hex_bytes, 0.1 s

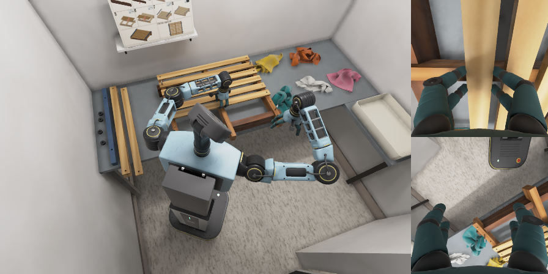R 426 930 559, 0 100 0, -95 0 30, 112, tips 19 -66 131, 19 66 131, -19 66 131, -19 -66 131. L 122 1118 848, -2 100 -1, -31 0 95, 39, tips 18 27 131, 19 -27 131, -19 -27 131, -19 27 131. Base. Camera 1245, 2 88 47, 100 -2 0

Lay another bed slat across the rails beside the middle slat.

8008008008008008000008008008008008008008008008008008008007FE800820800800800CA5800800800800800800800800800800800800800800800
